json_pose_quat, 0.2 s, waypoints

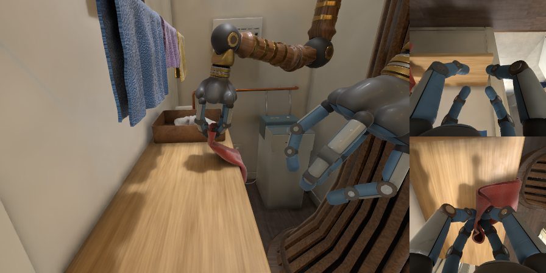R 534 -5 965, 17 -1 -98, -70 70 -13, 9, tips 0 -15 175, 15 3 176, 4 13 176, -14 -2 174. L 358 330 1003, 53 0 -85, -60 70 -37, 55, tips 0 38 179, 38 0 179, 0 -38 179, -38 0 179. Base. Camera 534 632 1202, 3 -93 -36, -100 -2 -3
{"right": {"position": [0.534, -0.005, 0.965], "rotation": [0.079, -0.383, 0.919, -0.036], "gripper": 0.009, "thumb": [0.000, -0.015, 0.175], "index": [0.015, 0.003, 0.176], "middle": [0.004, 0.013, 0.176], "ring": [-0.014, -0.002, 0.174]}, "left": {"position": [0.358, 0.330, 1.003], "rotation": [0.254, -0.370, 0.888, -0.105], "gripper": 0.055, "thumb": [0.000, 0.038, 0.179], "index": [0.038, 0.000, 0.179], "middle": [0.000, -0.038, 0.179], "ring": [-0.038, 0.000, 0.179]}, "base": [0.000, 0.000, 0.000]}

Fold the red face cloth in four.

{"right": {"position": [0.549, -0.004, 0.955], "rotation": [0.066, -0.383, 0.921, -0.031], "gripper": 0.000, "thumb": [0.000, -0.010, 0.172], "index": [0.005, 0.000, 0.170], "middle": [0.000, 0.002, 0.169], "ring": [-0.006, 0.000, 0.170]}, "left": {"position": [0.357, 0.330, 1.003], "thumb": [0.000, 0.037, 0.179]}}
